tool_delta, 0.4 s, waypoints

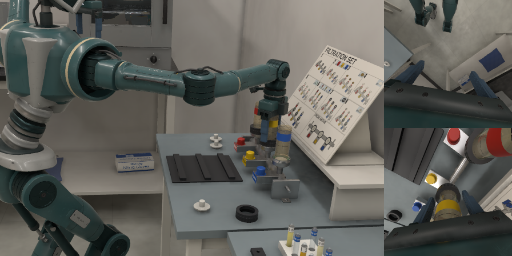R 272 502 1393, 0 100 0, 60 0 80, 66. L -375 272 1789, 0 100 0, -72 0 69, 110. Base. Camera 1391, 2 33 94, 100 -5 0

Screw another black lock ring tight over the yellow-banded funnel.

R500500500501500400500 L500500500 B500500500
